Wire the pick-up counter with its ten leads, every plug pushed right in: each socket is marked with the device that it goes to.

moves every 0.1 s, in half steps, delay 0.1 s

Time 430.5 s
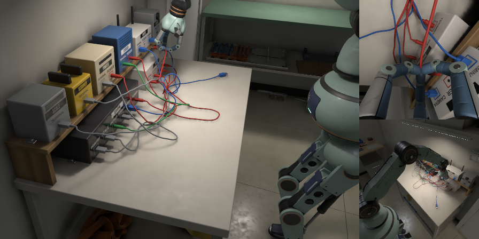C533 R486604545472596509409471531000t500498634i510506631m496506635e574501515

R482502496500500500500
R491500499
R498500501
hold
hold
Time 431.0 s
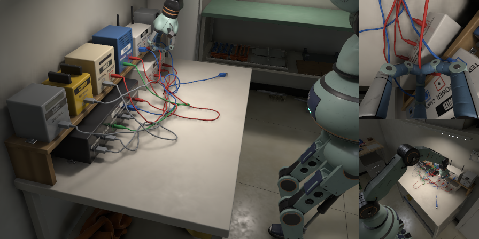C533 R483604544473596509409471530000t500498634i510506631m496506635e572503514

R500498506
R500494513500502500500
R499492520500504500500
R499490522500506500500
R501492519
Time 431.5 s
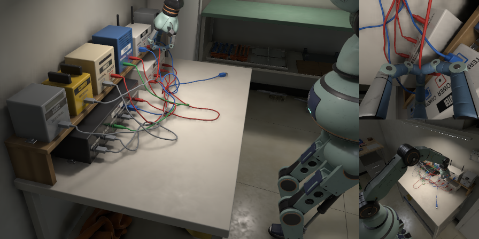C533 R483603548473596510410471532000t500498634i510506631m496506635e573503516

R498494513500502500500
R499498509500502500500
hold
hold
hold
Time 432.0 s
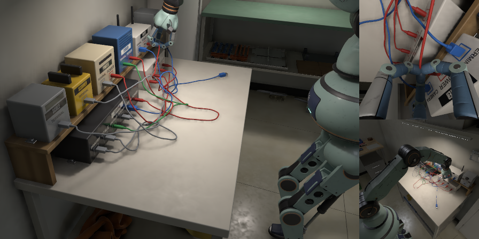C533 R483602550473596510410471534000t500498634i510506631m496506635e573504517

R497502503
R496504506
R494506506
R494504506
R494504506
R494504506t500516486i486491487m521485479
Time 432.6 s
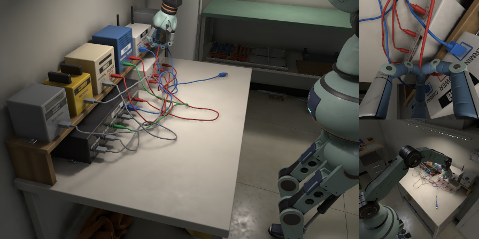C533 R482603551473596510410471534000t500498634i510506631m496506635e572506517

R494504506t500519483i483490484m523483474
R493502505t500521480i480489480m526482470
R493502505t500523478i478487477m528481466
Rt500524476i476486474m529480462
Rt500525474i476486472m530480459
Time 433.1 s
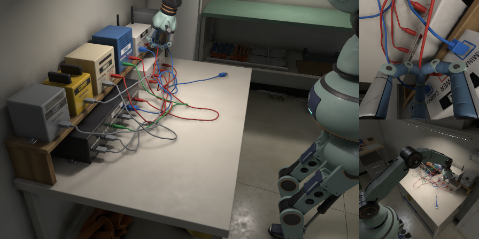C533 R481604552473596510410471534000t500498634i509505630m495505634e571507518

hold
Rm530480460
hold
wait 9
R495498498
R494498496
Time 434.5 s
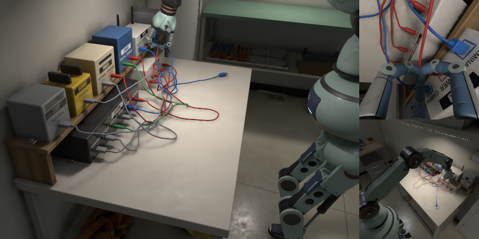C533 R481604552473596510410471534000t500498634i509505630m495505634e571507518

R494496496
R492496496
R489498500
R485498501
R484500504
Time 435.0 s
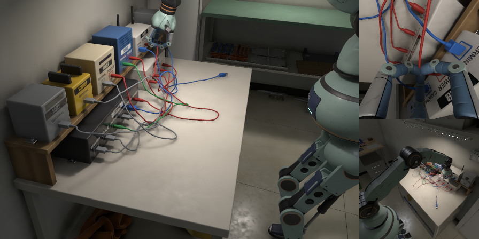C533 R480603552473596510410471534000t500498634i509505630m495505634e571507518

R481500505i476487473
R478500504
R480500503
R479500506
R477502506
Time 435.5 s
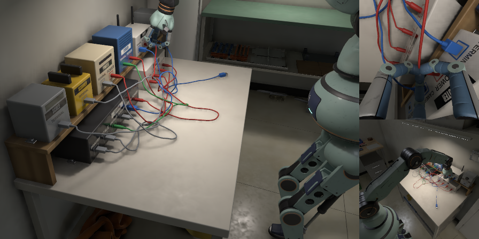C533 R479603552473596510410471534000t500497633i509503630m495504634e570510518

R479506506
hold
R484502502t500525476i475491476
R485496499m531484462
R489496500
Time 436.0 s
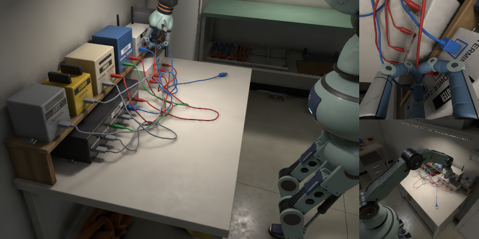C533 R478603552473596510410471534000t500498633i510500629m494501633e569510518

R496500499
R500500500t500525475m532484461
R502500499
R502500499
hold
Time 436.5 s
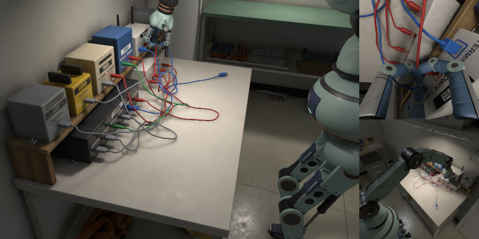C533 R478603552473596510410471534000t500498633i510501629m494502634e570508518

Rt500522479i478492480m530484467
Rt500519483i482494485m527486473
Rt500517485i485494487m525487476
Rt500509489i489497492m518491483
Rt500494496i499503499m503499493
Rt500483500i506507503m492506498
Rt500482501i508508504m490508499
Rt500482502i507511506
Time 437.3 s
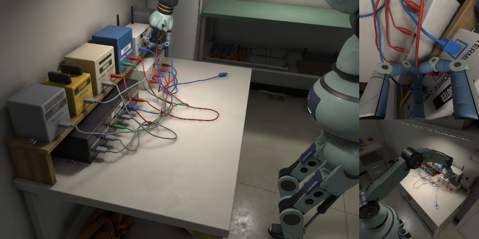C533 R478603552473596510410471534013t500485633i515505631m488506632e570509518

Rt500493500i503506503m495503501
Rt500500499i500502501m498501501
hold
Ri499499499
Rt500501500
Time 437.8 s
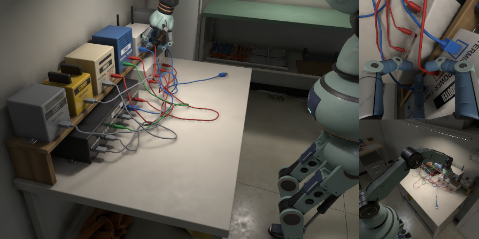C533 R478603552473596510410471534023t500480632i517510633m483510633e570509518

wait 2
R504492499
R513484495
R537478491
R562476484
R584480478
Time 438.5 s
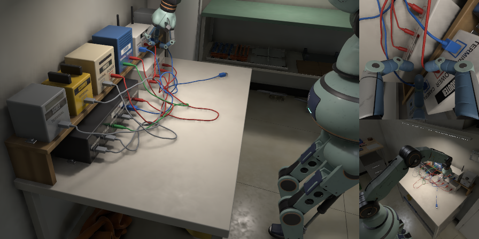C533 R484599550473596510410471533023t500481632i517510633m483510633e576499516

R591486475
R570492483
R545496488
R519500495
hold
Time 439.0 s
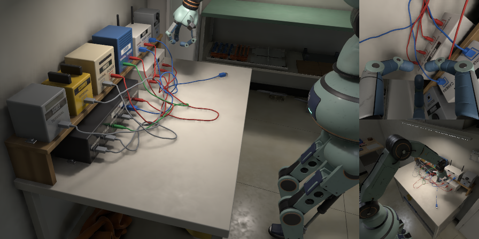C533 R502597545472596511411470534023t500481632i517510633m483510633e585487513

hold
hold
Rt500504504i492495503m508495503
Rt500516504i511506507m489507507
Rt500522496i515508508m485509508
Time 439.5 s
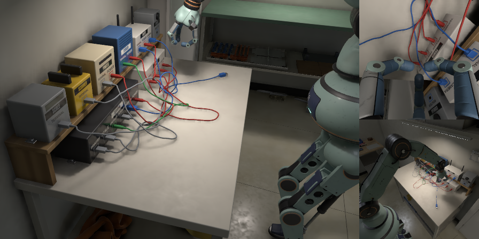C533 R502597545473596510410471534017t500486636i515509636m485509636e585487513

Rt500528483i519511508m481511508
Rt500527478i513508506m487507506
Rt500523476i510506505m490505505
Rt500516481i507504503m493504503
Rt500509488
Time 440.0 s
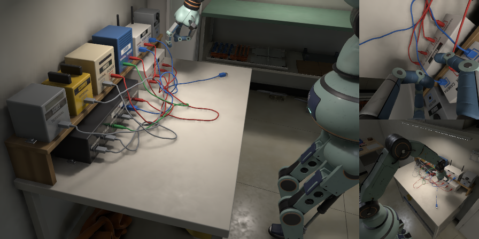C533 R502597545473596510410471534058t500524608i537522646m463521646e585487513

hold
hold
Rt500500498i491494500m510495500
Rt500499497i484491500m516491500
Ri484491500m516491500
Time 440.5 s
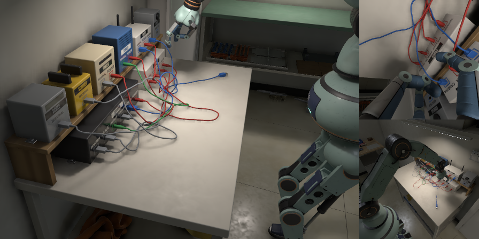C533 R502597545473596510410471534052t500528601i532518647m468519647e585487513

Rt500500499
Ri495497500m505497500
hold
Rt500500501
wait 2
R507502502497510499500t500500502
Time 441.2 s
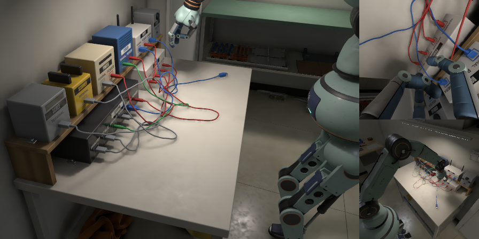C533 R502597545473596510410471534036t500528601i522513647m478513647e585487513

R518508504495522498500
R532514507491540493500
R542518510488558490500
R549522512490568489500
R553524512494572489500
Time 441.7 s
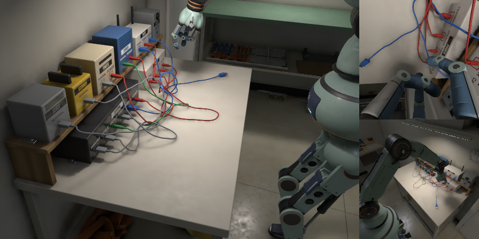C533 R510600547482598511427479565036t500528603i521513647m478513647e586487514

R553524512496574489500
R551522511498572490500
R555524512500574489500
R555524512503574490500
R553524512508574493500
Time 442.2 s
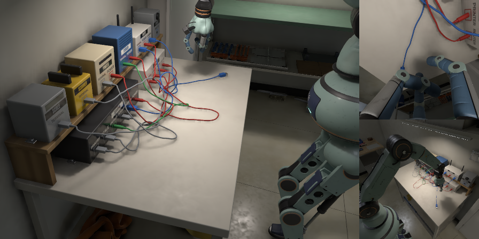C533 R525607550501599515484486598036t500528603i521513647m478513647e585488515

R553524512510574492500
R551524511512572493500
R551524511515570495500
R553524511519568495500
R551528511519568495500
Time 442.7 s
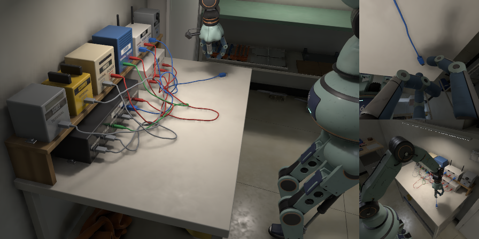C533 R540613554518596519548474584036t500528603i521513647m478513647e583491517

R541538508518556496500
R528544507515538499500
R514540503508518499500
R504530501
R502516499500502500500
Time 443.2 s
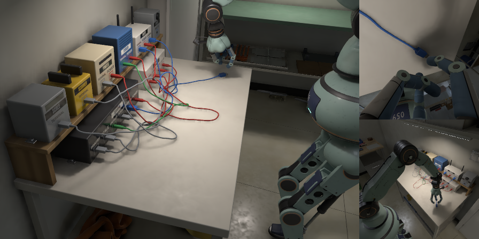C533 R549623556528593522573464558036t500528603i522513647m478513647e579497519

R500504500
hold
hold
R495516504500506500500
R491532510500512500500
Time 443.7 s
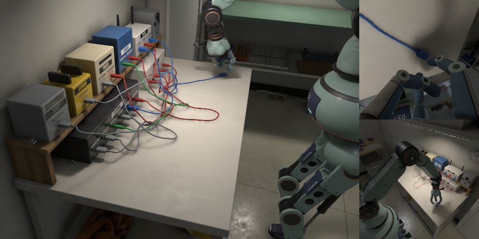C533 R549625556528593522574464557036t500528603i522513647m478513647e578498520

R491542512500512500500
R495540508500510500500
R497530503
R500520500
R500510500
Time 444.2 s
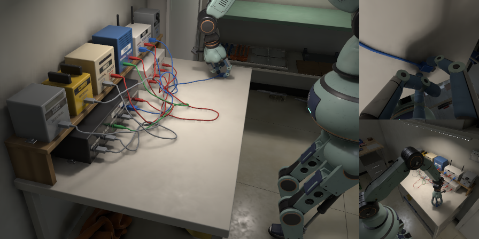C533 R547634558531593519579464550036t500528603i521513646m478513647e574506523

Rm500499500
Rm500498500
Rm500497500
Rm501496500
R500500500m501495500
R498494501501502502500m501494500
R498492501m499500500
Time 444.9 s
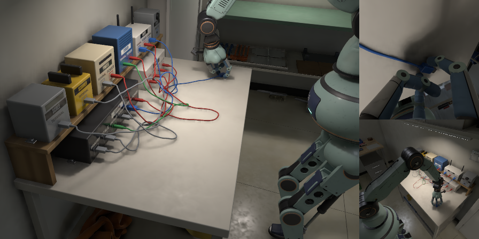C533 R547634558531593519579464550035t500528603i522513647m479511647e574505523

Rm500503500
R500500500
hold
Ri496498501m504498501
hold
